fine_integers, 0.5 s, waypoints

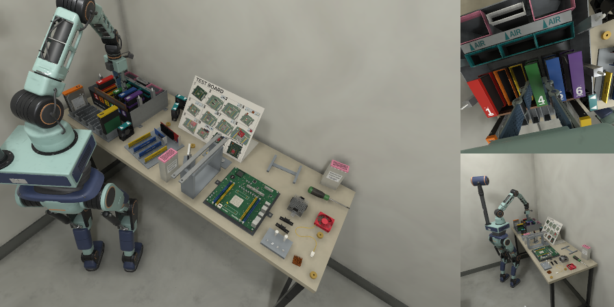R 560 -73 154, 0 0 -100, -57 -83 0, 25. Base. Camera -658 -559 1009, 68 -8 -73, -1 -99 11
56008,-7336,15392,-29981,9283,-53,2549,0,0,0

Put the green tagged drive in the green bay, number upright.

55896,-7359,13497,-30003,9304,-10,1668,11,37,-1
